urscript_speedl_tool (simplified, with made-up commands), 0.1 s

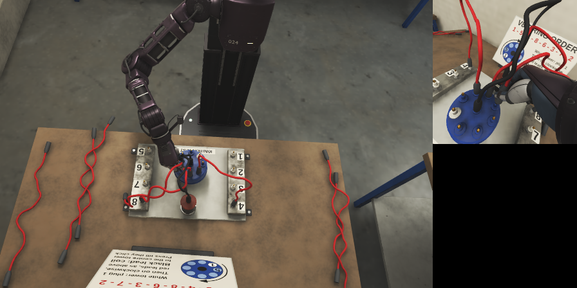R -38 1063 442, 37 93 3, 15 -3 -99, 6, tips 20 34 105, 17 54 107, 2 51 107, -8 34 55, -18 33 50. Base. Camera 2069, 7 90 44, 100 -8 0

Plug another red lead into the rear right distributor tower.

speedl(in_tool([-0.006, 0.002, 0.007, 0.00, 0.00, 0.00]), a=5)
rq_move(255)
set_thumb([0.000, 0.000, 0.000])
set_index([0.000, 0.000, 0.000])
set_middle([0.000, 0.000, 0.000])
set_ring([0.000, 0.000, 0.000])
set_little([0.000, 0.000, 0.000])
set_base([0.000, 0.000, 0.00])
